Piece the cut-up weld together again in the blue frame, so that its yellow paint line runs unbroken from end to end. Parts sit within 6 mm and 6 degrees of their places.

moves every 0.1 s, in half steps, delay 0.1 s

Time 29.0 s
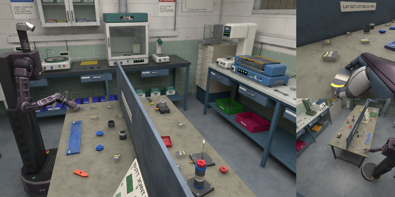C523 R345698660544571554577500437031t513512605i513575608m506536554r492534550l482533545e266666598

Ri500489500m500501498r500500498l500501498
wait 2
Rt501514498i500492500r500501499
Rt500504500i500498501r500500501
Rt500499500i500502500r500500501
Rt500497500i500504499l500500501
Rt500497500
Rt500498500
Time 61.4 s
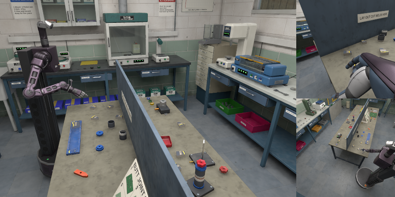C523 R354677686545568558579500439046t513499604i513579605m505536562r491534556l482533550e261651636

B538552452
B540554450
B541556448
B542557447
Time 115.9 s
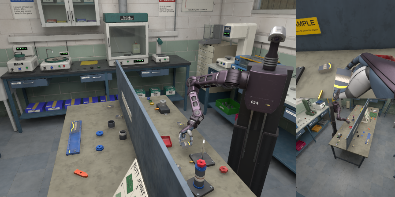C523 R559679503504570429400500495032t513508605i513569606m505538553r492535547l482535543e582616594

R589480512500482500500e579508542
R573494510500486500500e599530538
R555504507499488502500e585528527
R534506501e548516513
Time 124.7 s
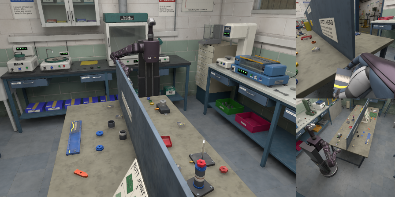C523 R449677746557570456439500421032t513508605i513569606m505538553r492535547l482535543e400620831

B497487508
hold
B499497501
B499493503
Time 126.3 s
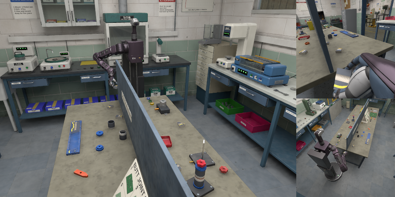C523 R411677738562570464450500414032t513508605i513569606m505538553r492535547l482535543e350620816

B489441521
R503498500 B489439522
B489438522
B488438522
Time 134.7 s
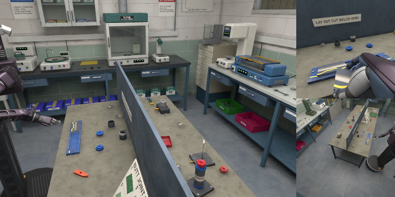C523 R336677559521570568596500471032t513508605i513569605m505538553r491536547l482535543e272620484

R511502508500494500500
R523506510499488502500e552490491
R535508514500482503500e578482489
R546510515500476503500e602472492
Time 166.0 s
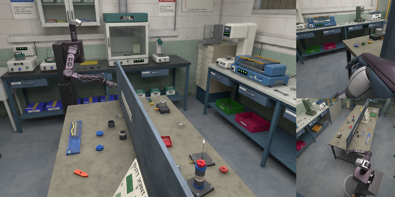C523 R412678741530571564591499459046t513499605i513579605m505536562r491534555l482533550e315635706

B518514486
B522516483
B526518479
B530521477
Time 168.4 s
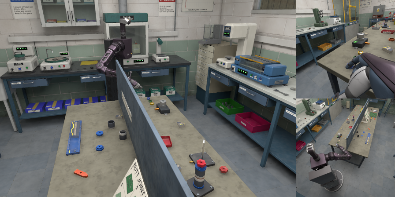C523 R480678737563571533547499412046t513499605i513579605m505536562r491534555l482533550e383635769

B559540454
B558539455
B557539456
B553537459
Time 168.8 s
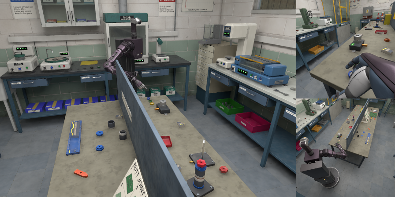C523 R493678730567571524535499406046t513499605i513579605m505536562r491534555l482533550e401635775

B551536460
B550535461
B547532464
B543530467
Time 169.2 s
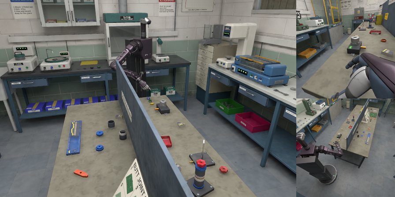C523 R504678723569571516523499403046t513499605i513579605m505536562r491534555l482533550e417635779

B540529468
B537527470
B534524473
B531521476
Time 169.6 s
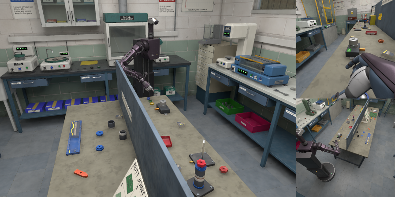C523 R511678717570571509514499401046t513499605i513579605m505536562r491534555l482533550e430635780

B527519479
B523517482
B519514485
B515511488
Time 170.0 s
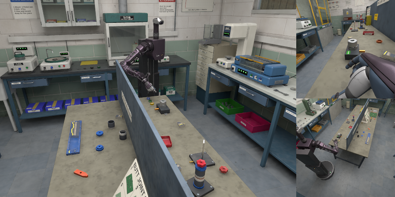C523 R516678712570571505508499400046t513499605i513579605m505536562r491534555l482533550e438635780

B511508491
B507505494
hold
B503503496
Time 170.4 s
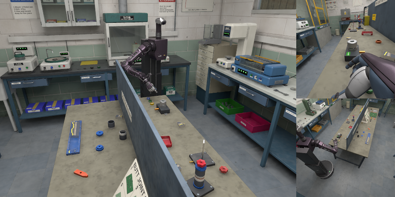C523 R517678710570571503506499400046t513499605i513579605m505536562r491534555l482533550e440635780

B507508489
B513514480
B519519471
B524524463
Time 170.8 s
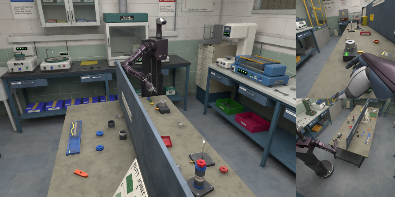C523 R517678710571571500502499400046t513499605i513579605m505536562r491534555l482533550e444635784

B530530455
B534534448
B539538441
B542541436
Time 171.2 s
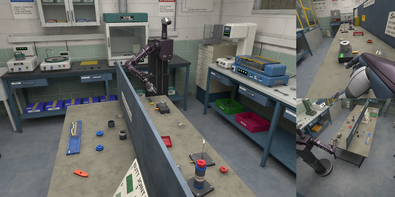C523 R515678707570571490488499401046t513499605i513579605m505536562r491534555l482533550e454635791

B546543431
B548545428
B551548424
B552548423
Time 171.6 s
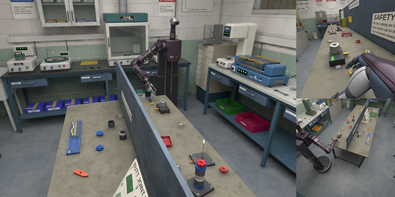C523 R512678703566571476467499406046t513499605i513579605m505536562r491534555l482533550e471635798

B553549421
B552549422
B551548424
B549546427
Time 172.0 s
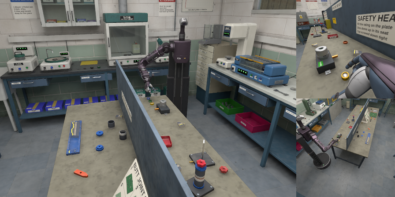C523 R508678699559571461446499416046t513499605i513579605m505536562r491534555l482533550e490635802

B547544430
B544542434
B540539439
B536536444
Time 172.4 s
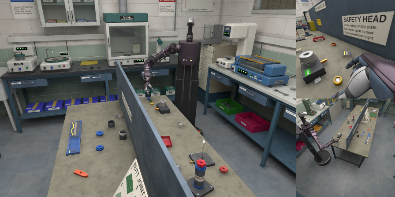C523 R504678697550571450430499429046t513499605i513579605m505536562r491534555l482533550e506635801

B532532451
B527527459
B521521467
B516516475
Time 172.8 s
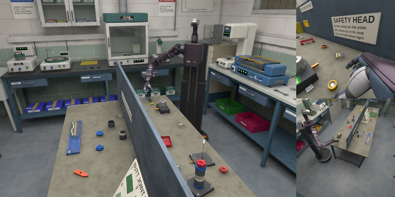C523 R501678696542571444421499439046t513499605i513579605m505536562r491534555l482533550e517635799

B510510484
B505505492
hold
hold
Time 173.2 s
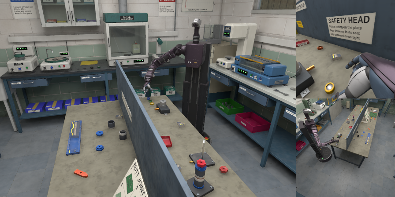C523 R500678696540571442418499443046t513499605i513579605m505536562r491534555l482533550e519635799

hold
hold
hold
hold
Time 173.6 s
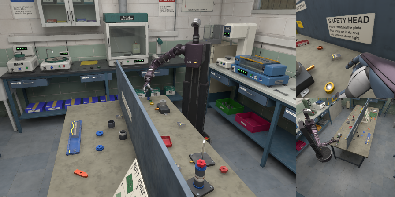C523 R500678696540571442418499443046t513499605i513579605m505536562r491534555l482533550e519635799

hold
R497494488500506500500
R492488474500516500500
R489488459500526500500
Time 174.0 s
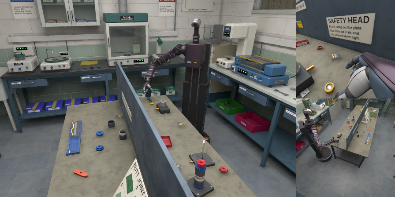C523 R499678695538571441417499445046t513499605i513579605m505536562r491534555l482533550e521639797

R484492448498532499500
R482496438498536499500
R478502433498540499500
R476506432500542500500
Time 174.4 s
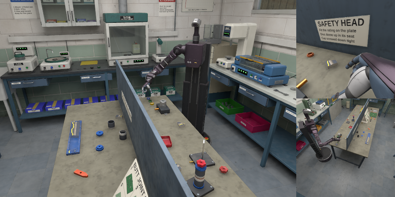C523 R495676684525570433406500465046t513499605i513579605m505536562r491534555l482533550e531654782

R478508433499542502500
R479510431497542500500
R479514431497540500500
R478522430500542500500e546508387
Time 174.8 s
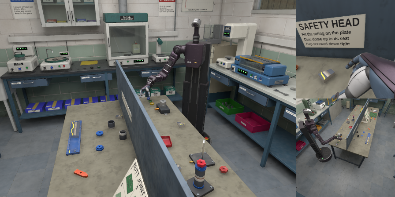C523 R490678670505569428400500493046t513499605i513579605m505536562r491534555l482533550e542662760

R479530431500542500500e531494393
R481540436499538502500e514482408
R485546446499530502500e500476427
R491546466499520502500e491478453
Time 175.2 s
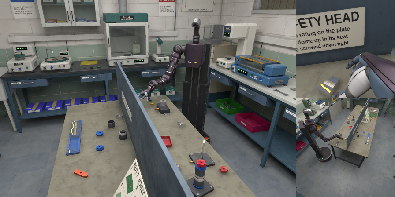C523 R484685657486568429402500520046t513499605i513579605m505536562r491534555l482533550e546659742

R495540484500512500500e487484475
R498524496e489492492
hold
hold
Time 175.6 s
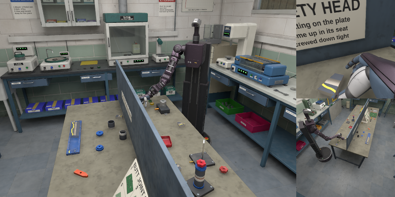C523 R483692653480568430404500527046t513499605i513579605m505536562r491534555l482533550e544657738

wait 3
R502498501
hold
hold
R500508490499500502500
R497518480
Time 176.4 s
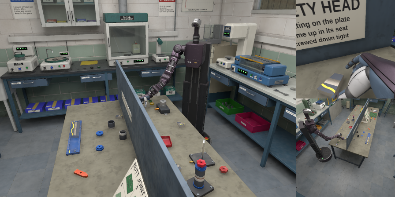C523 R483692653480568430404500527046t513499605i513579605m505536562r491534555l482533550e544656738

R496524472
R495522471t500503500i500497500
R495518476t500505501i500495501
R498512483t500503500i500497500
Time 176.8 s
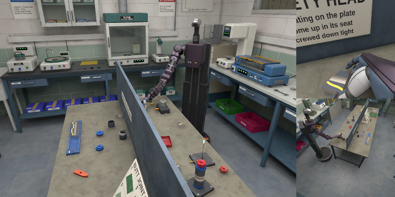C523 R481697647480568429404500527043t513501605i513577606m505536562r491534555l482533550e544652730

Rt500505500i500495500
Rt500500499i500501499
Rt500505500i500495500m500500499
Rt500502500m500501500
Rt500504500m500500501
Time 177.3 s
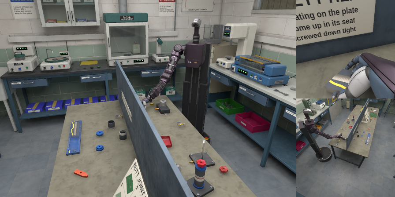C523 R481698646480568429404500527037t513505605i513573606m505537562r491534555l482533550e543651728

Rt500503500i500496500m500500501
Rt500502500i500498500
Rt500509499i500490499m500500498r500500499l501500499
Rt501517499i501483498m500500497r500500497l501500498
Rt501519498i501481497
Rt501521497i502479496m500500497l501500498
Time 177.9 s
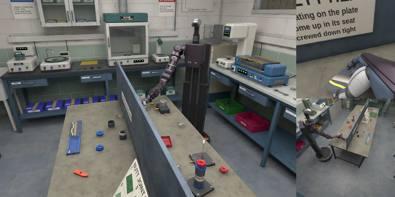C523 R481698646480568429404500527032t513508605i513569605m505537560r491534553l482533548e543651728

Rm500500497r500500498l501500498
Rr500500498
Rt501521497m500500497r500500498l500500498
hold
R503486500m500500497r500500498l500500498
R504472501
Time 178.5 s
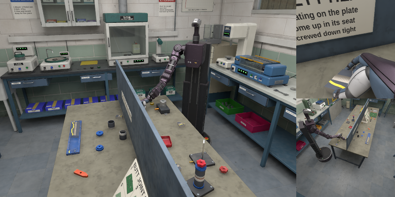C523 R481697646480568430404500527032t512508605i513569605m505537556r492533550l482533545e544651728

R509454504499496502500
R520444513500490500500m500501498r500501498l500501499
R539438527500478500500
R559442538500470500500e491534588
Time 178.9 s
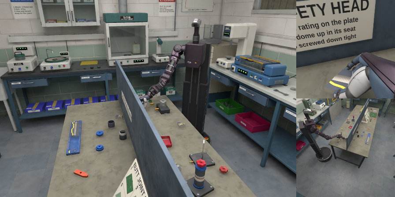C523 R485687648485568428402500520032t512508605i513569605m505538553r492534548l482534544e544656736

R571454542499464502500e485528596
R576464542499462502500
R574474541500460500500t503521497r500501499l500501499
R574478541500460500500
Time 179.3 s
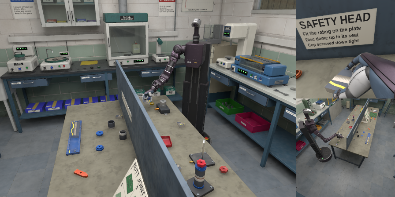C523 R500680657503568427400499495032t512508605i513569605m505538553r492534548l482534544e541660755

R574484541500462500500
R573486543500462500500
R574488541500462500500e470482573
R574490541500462500500
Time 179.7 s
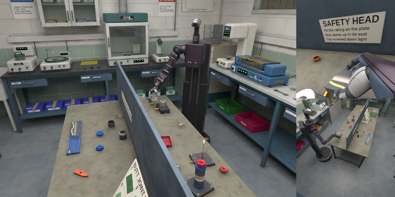C523 R515677665522569431405499469032t512508605i513569605m505538553r492535547l482535543e537659770

R573492540498462499500
R571494539498462499500
R571496539500462500500
R571498539500462500500
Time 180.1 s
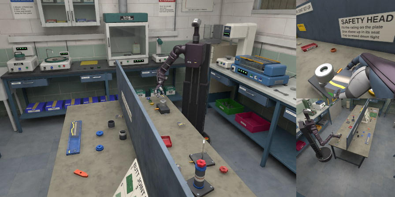C523 R530676674539568438416499446032t512508605i513569605m505538553r492535547l482535543e531654781

R565500537501466498500
R556502532501470498500
R543504523500478500500
R531506516500484500500
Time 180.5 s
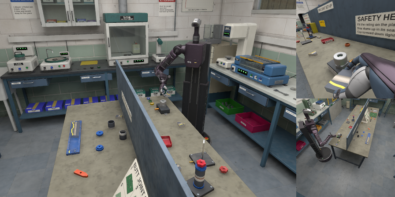C523 R542676681551569448429500429032t512508605i513569605m505538553r492535547l482535543e527649787

R517504508
hold
hold
hold
hold
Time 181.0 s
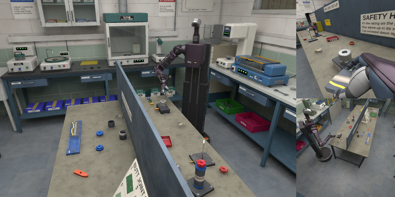C523 R544677682553569450432500427032t512508605i513569605m505538553r492535547l482535543e527648788

hold
R502498497
hold
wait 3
B499495500
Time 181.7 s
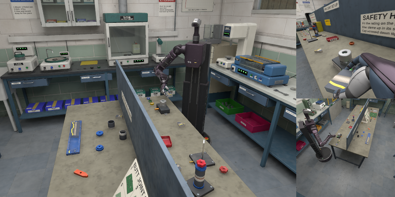C523 R544677681553569450432500427032t512508605i513569605m505538553r492535547l482535543e527649787

B497485500
Rt504521497r500501500 B496474501
R495500506498498499500 B495465501
B493457501
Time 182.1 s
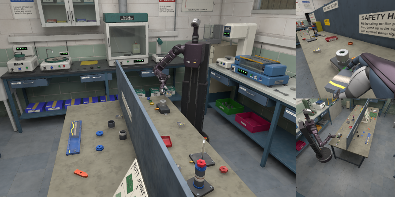C523 R538677685553569450432500427032t513508605i513569605m505538553r492535547l482535543e518648793

B491451501
B491447502
B491444502
B491444501
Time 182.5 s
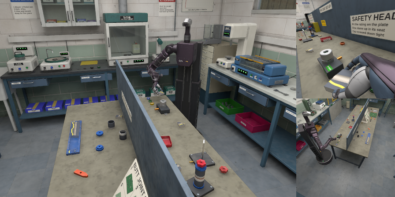C523 R521677699554568451433500426032t514508605i513568605m505538553r492536547l482535543e500648806

B491445501
Rt501521497 B491448501
B492455501
B494461501
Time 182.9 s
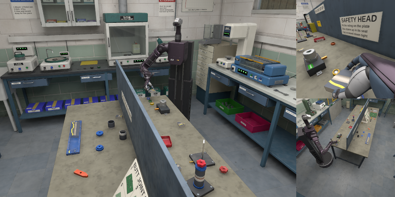C523 R501677712554568451433500426032t513508605i513569605m505538553r492536547l482535543e482648819

R505498496 B495470501
B497479501
B498490500
B500494500
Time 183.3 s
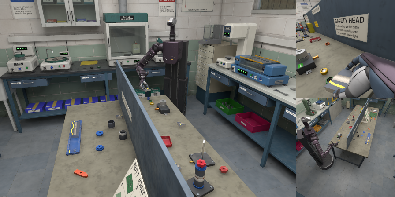C523 R492677719554568451433500426032t513508605i513569605m505538553r492536547l482535543e474648824

B501490501
B503479502
B504469502
B506460502
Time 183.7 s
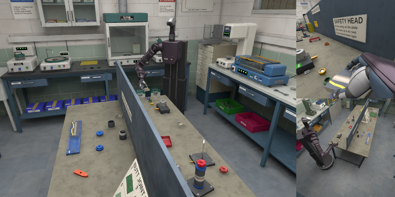C523 R488677720554568451433499425032t513508605i513569605m505538553r492536547l482535543e466648827

B507453502
B507448503
B507445503
B507443503
